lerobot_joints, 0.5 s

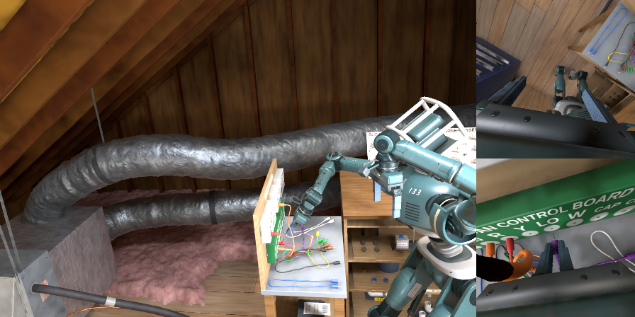R joints 89 61 -103 115 48 -71 85, 516 -307 90, 54 -20 -82, -35 -94 -1, 12. L joints 160 48 -118 98 -43 110 -132, 331 250 448, 0 0 -100, 0 -100 0, 110. Torso joints 377. Base. Camera 886 1316 1038, -10 -94 -32, -98 14 -11
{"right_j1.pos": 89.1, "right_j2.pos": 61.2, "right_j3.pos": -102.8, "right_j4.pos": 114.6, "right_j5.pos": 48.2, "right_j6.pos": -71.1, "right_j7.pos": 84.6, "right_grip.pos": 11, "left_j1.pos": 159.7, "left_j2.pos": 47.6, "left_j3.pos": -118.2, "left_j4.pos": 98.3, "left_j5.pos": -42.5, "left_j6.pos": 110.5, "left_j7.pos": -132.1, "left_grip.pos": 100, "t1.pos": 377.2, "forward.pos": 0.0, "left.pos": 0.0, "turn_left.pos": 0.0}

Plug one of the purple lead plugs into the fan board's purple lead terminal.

{"right_j1.pos": 89.0, "right_j2.pos": 61.4, "right_j3.pos": -102.7, "right_j4.pos": 113.8, "right_j5.pos": 48.3, "right_j6.pos": -70.2, "right_j7.pos": 83.5, "right_grip.pos": 0, "left_j1.pos": 159.7, "left_j2.pos": 47.6, "left_j3.pos": -118.2, "left_j4.pos": 98.3, "left_j5.pos": -42.5, "left_j6.pos": 110.5, "left_j7.pos": -132.1, "left_grip.pos": 100, "t1.pos": 377.1, "forward.pos": 0.1, "left.pos": 0.0, "turn_left.pos": 0.0}
